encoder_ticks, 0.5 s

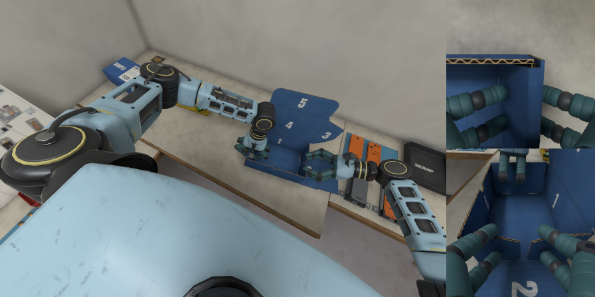R joints 26 45 -38 78 114 -77 -5, 449 -159 60, -11 88 -47, 99 12 1, 44, tips 19 -33 131, 19 27 130, -19 33 130, -19 -32 130. L joints 72 26 -99 96 79 -77 -10, 397 56 23, -12 -1 -99, -15 99 1, 26, tips 19 22 108, 19 -20 108, -19 -21 107, -19 20 108. Torso joints 721. Base. Head 29 63. Camera 108 29 601, 40 22 -89, 48 -88 0
2342,2554,1621,2940,3350,1175,1996,44,19,-33,131,19,27,130,-19,33,130,-19,-32,130,2866,2349,927,3144,2943,1171,1939,26,19,22,108,19,-20,108,-19,-21,107,-19,20,108,721,0,0,2048,2373,2764

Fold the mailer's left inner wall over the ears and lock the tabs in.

2340,2554,1620,2940,3349,1176,1995,53,19,-35,130,19,34,131,-19,34,131,-19,-35,132,2858,2360,921,3158,2932,1178,1945,17,19,17,107,19,-14,106,-19,-14,106,-19,15,106,721,0,0,2048,2373,2763
